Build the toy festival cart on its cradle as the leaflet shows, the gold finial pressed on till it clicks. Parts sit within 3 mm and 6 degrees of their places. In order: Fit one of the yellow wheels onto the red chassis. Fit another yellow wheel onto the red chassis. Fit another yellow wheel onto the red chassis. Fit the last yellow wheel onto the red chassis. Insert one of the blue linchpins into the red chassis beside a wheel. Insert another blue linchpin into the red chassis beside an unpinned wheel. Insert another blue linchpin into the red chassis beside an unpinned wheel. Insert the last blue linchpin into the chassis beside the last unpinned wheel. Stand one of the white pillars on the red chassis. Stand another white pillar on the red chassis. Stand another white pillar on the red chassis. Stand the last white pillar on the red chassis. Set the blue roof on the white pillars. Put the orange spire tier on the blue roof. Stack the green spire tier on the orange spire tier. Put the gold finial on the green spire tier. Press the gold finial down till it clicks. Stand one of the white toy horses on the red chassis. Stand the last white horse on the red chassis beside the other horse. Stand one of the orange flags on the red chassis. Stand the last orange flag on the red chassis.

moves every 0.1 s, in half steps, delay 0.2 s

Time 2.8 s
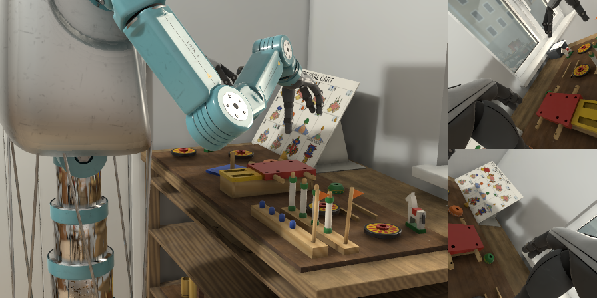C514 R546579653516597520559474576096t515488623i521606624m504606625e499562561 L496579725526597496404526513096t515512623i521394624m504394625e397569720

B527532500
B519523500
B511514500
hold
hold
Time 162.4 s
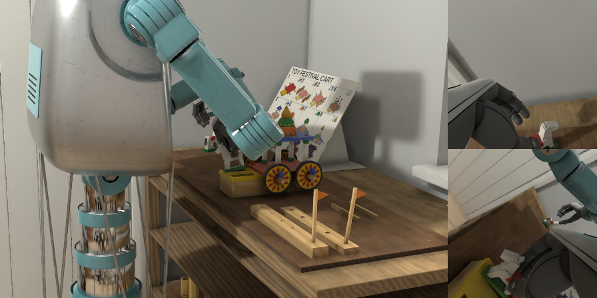C514 R507611701534593510462504592011t515533624i521559625m505560625e517578608 L492613809523594526575500434032t515477625i521430626m504430625e442590740

R510508502496500516500
R510508502496500512500
hold
R502504500498500502500
L500500500
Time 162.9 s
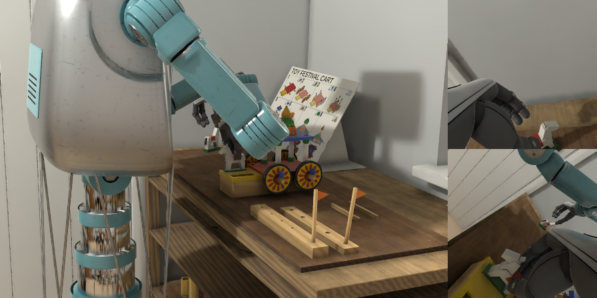C514 R509612700522597512462497592011t515533624i521559625m505559625e519576603 L492613809523594526575500434032t515477625i521430626m504430625e442590740

hold
R500500500500500500500
hold
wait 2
Rt502512496i500491497m500495498 L500514500
Rt501505499i500496499m500498499 L500528498500502500500
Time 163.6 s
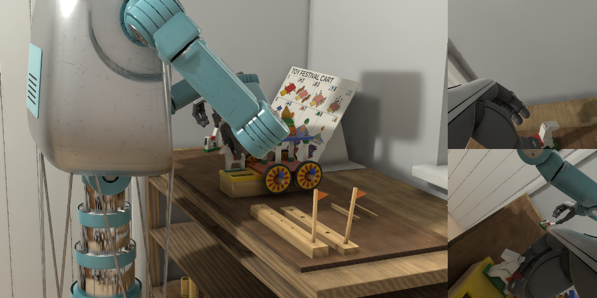C514 R509612700521597512462497592011t515533624i521559625m505559625e519576603 L492613809523594526575500434032t515477625i521430626m504430625e442590740

Rt500499500i500501500m500501500 L500538498
L500542498t500495500i500504500m500503500
Rt500499500i500502500m500502500 L500538500t500493500i500506500m500505500
Rt500498500i500502500m500503500 L500530500i500506500m500505500e490500506
Rt500497500i500504500m500503500 L500518500t500494500i500506500m500505500e490500510
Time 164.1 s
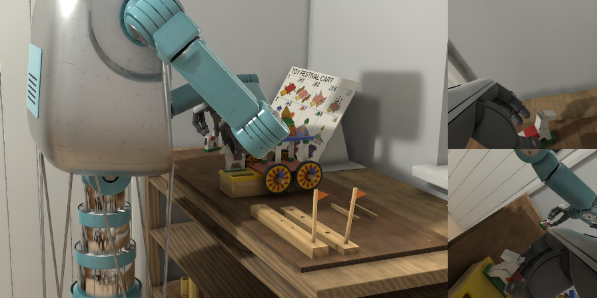C514 R509612700521597512462497592014t515531624i521560625m505561625e519576603 L492622809523594526574501433028t515475625i521432626m504431625e441591738

R500498500i500503500 Lt500495500i500506500m500505500
R500484500 Lt500495500i500506500m500505500
R502468498m500501500 Lt500495500i500507500m500506500
R500460498i500502500m500501500 Lt500500499i500501499m500506499
R500458500m500502500 Lt501494498i499505498m500501499
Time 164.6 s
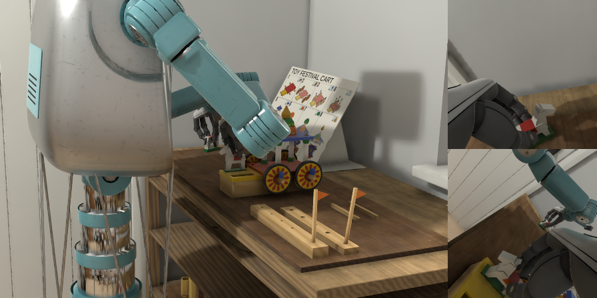C514 R509610700521597512462497592021t515528624i521564625m504564625e519576603 L492625809523594526574500433014t515468625i522440626m504439626e440591739

R500466500 Lt501486496i499508497m500502498
R500478500 Lt502480494i499511496m500503498
R500490500 Lt502481494i499512496m500505498
hold
hold
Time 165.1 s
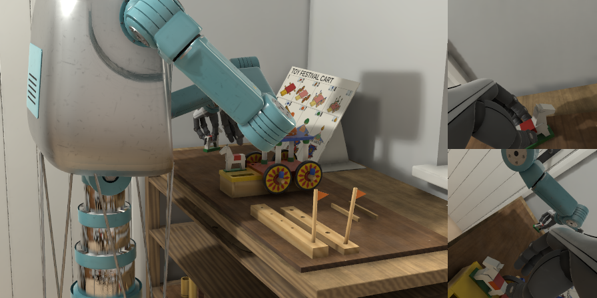C514 R509602700521597512462497592023t515528624i521566625m504566625e522573605 L492625809523594526574500433011t515466625i521441626m504440625e440591739

hold
R506494494500502500500 L502482494500506500500i500513495
R512484488500506502500 L506466486500514502500
R520474478500512502500 L512460476500524504500
R528470466500516504500 L516462468498532504500
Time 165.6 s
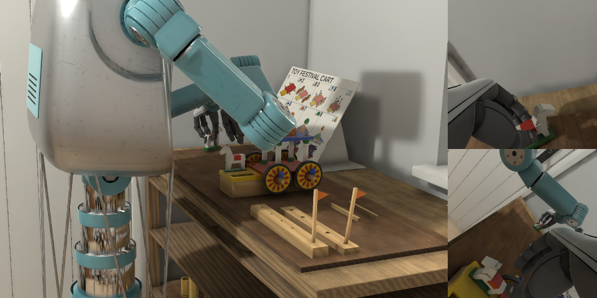C514 R510601699521597511463497593023t515528624i521566625m504566625e522572605 L492622808524594525572500431011t515466625i522441626m504440625e439591739

R544476448500520506500 L520462464498538504500
R559486432500522506500 L520462462500538506500
R567496425500524506500 L520462462500538506500
R567500423500524506500 L522462464500540504500e482498514
R567504423498524506500 L520464464500540504500
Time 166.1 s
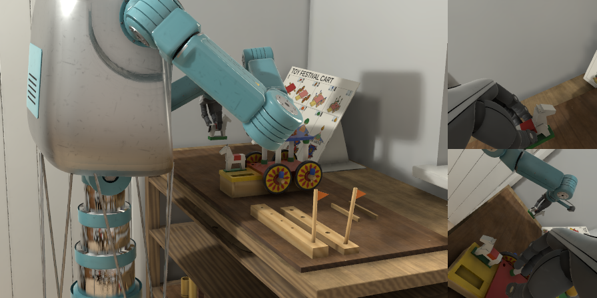C514 R521595687518598508479496598023t515528624i521566625m504566625e524569593 L497612799526595517548503412011t515467625i522442626m504440625e435592738

R567508423498524506500 L520462464500538506500
R567512425500524506500 L522462462500538506500
R561514431500522506500 L522462462500538504500
R548514444500518504500 L520462464498538504500
R534512460500512504500 L520462464498540506500
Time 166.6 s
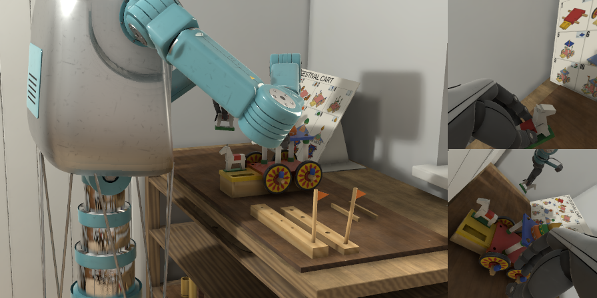C514 R537596668514599505499495600023t515528624i521566625m504566625e521563572 L502603790526596509517505402011t515467625i522442626m504440625e432591741

R520506480 L522462464500540506500
R506502494498502500500 L522464462500538504500
L520468460498538504500e506488522
L516474458498540506500e504490520
L512480456500540506500e504494514
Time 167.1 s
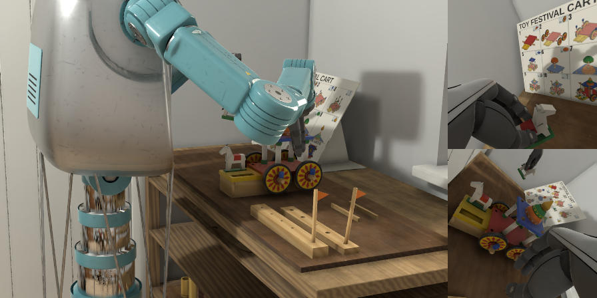C514 R545599659512599503509496600023t515528624i521566625m504566625e519560565 L509592778522597499477504403011t515467625i522442626m504440625e433590746

L510484450500538504500e502496508
L506490448500538504500
L504496446498538504500
L502500444498538506500
L502500444500540506500
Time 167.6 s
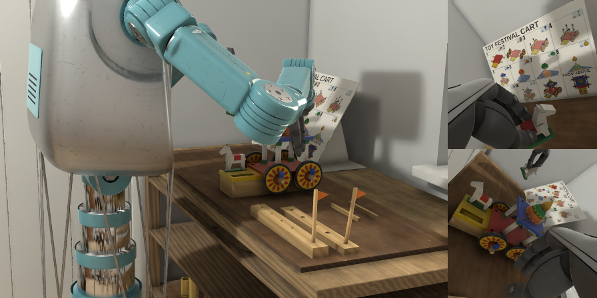C514 R545599659512599503509496600023t515528624i521566625m504566625e519560565 L511588765516598492444503417011t515467625i522442626m504440625e433588749

L502500442500540506500
L502500442498538504500
L504500442498538504500
L504500442498540506500
L502500444500538506500
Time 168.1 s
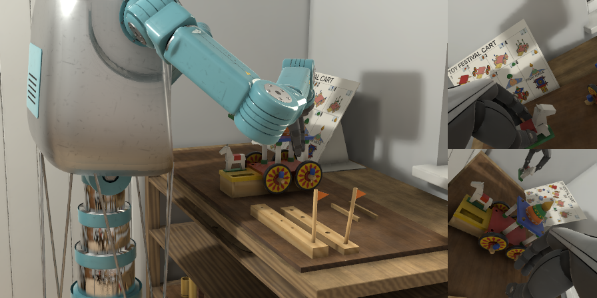C514 R545599659512599503509496600023t515528624i521566625m504566625e519560565 L511588750508599488419499442011t515467625i522442626m504440625e433588749

L502500444500538504500
L502500442498540504500
L502500442498540506500
L502500442500538506500
L504500442500538506500
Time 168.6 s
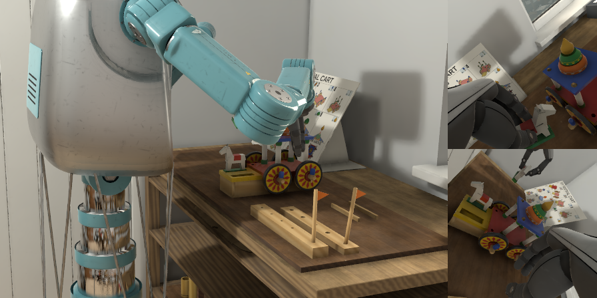C514 R545599659512599503509496600023t515528624i521566625m504566625e519560565 L512588734498599486403495475011t515467625i522442626m504440625e436587749

L504498442498538504500e526486514
L504498442498540504500e524474532
L502500444500538506500e528472530
L502500442500538506500e532482510
L503500440498538506500e534486500
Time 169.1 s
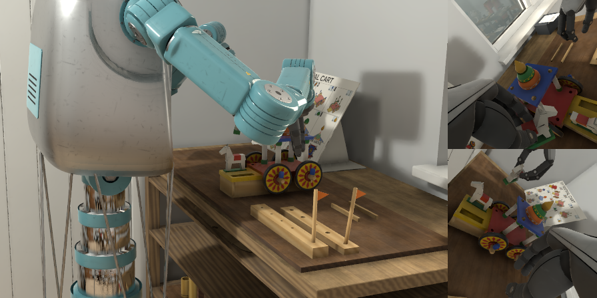C514 R545598659512599503509496600023t515528624i521566625m504566625e519560565 L513588719489599489401490510011t515467625i522442626m504440625e443584752

L503500440498540504500i498512496m501506498e536480504
L502500442498538504500e538482498
L502502444498538506500
L502504444498538506500
L502510448500538504500
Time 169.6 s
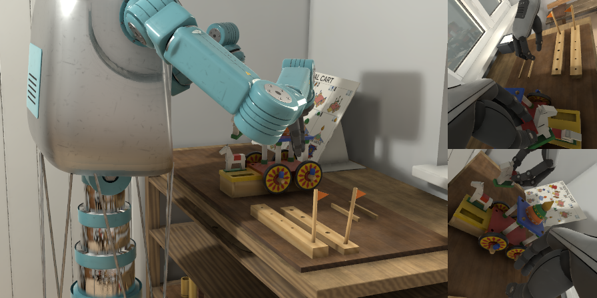C514 R545599659512599503509496600023t515528624i521566625m504566625e519560565 L513588703481598494411485544011t515467625i521441626m504440626e453579753

L502520456500540504500
L504530462500540506500
L504538468498538506500
L504546474498538504500
L502550478500538504500
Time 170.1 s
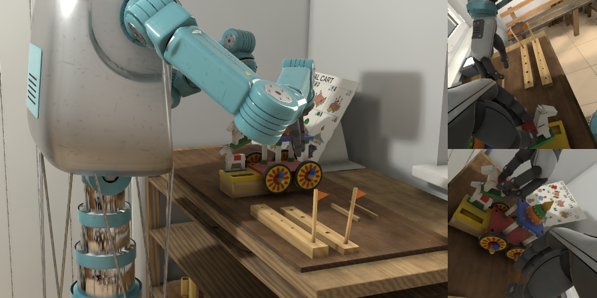C514 R545599659512599503509496600023t515528624i521566625m504566625e519560565 L513592692475597502431481570011t515467625i521441626m504440626e461577747

L502550480500534504500e514494492
L502548484500526504500e512490502
L502544492500516502500e504494502
L502528498500508500500
hold
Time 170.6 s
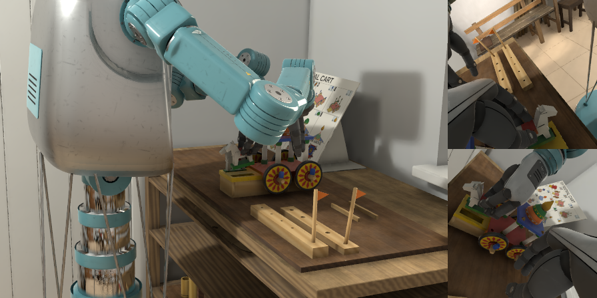C514 R545599659512599503509496600023t515528624i521566625m504566625e519560565 L514605687473596510457479588011t515467625i521441626m504440626e465576745

hold
hold
L500498500496496502500
L502498500494494502500
L502500500494492502500
L502500500494492504500
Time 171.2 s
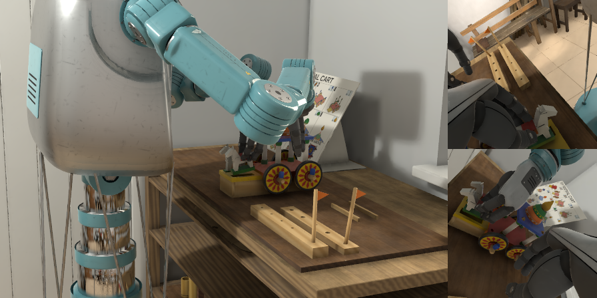C514 R545599659512599503509496600023t515528624i521566625m504566625e519560565 L514609686473596510460479589011t515467625i521441626m504440626e465576744

L502502500
L502504500
L500508500
L498508500
L498506498
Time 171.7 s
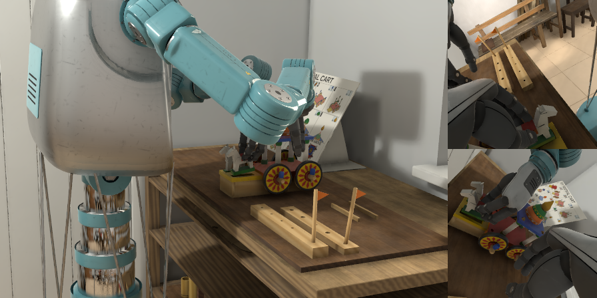C514 R545599659512599503509496600023t515528624i521566625m504566625e519560565 L515609686470595504456482588011t515467625i521441626m504440626e463577745

L498504494498500498500
L496502496490502496500
L494500504482502494500
R500500500 L494502512474504494500
L496506516470504496500
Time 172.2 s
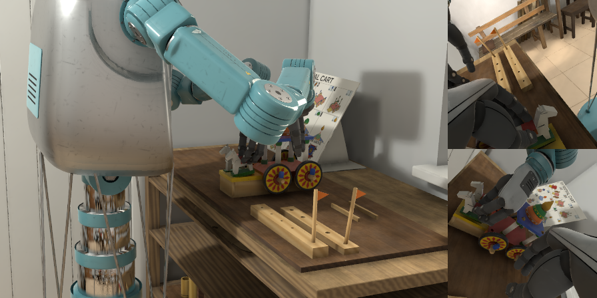C514 R545599659512599503509496600023t515528624i521566625m504566625e519560565 L514610685472596502456485589011t515467625i521441626m504440626e462578745

L502510514478502504500
L506510508488500512500
L508508504492500514500t504482494m500506497
L506508504494500512500
L504506504
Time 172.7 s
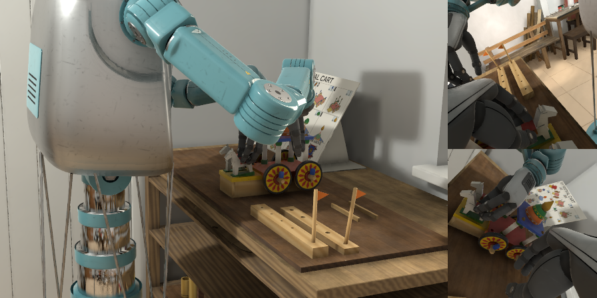C514 R545599659512599503509496600023t515528624i521566625m504566625e519560565 L514612688471594484458503591011t515467625i521441626m504440626e457580747

hold
hold
hold
Lt501491498i499506498m500503499
Lt500499500i500501500m500501500
Lt500501500i500499500m500499500
